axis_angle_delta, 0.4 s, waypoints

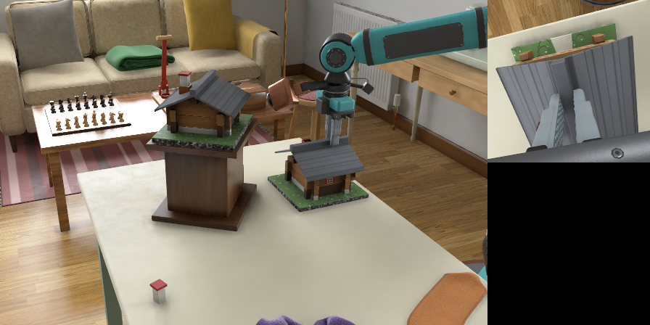R 503 -200 138, 0 -1 -100, -23 97 -1, 13. Base. Camera 945 1125 713, -14 -89 -42, -99 16 0

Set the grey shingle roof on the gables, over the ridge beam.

position: 0.0 0.0 -1.2; rotation: -0.16 -0.99 0.04 0.1; gripper: 0.0
base: 0.0 0.0 0.0
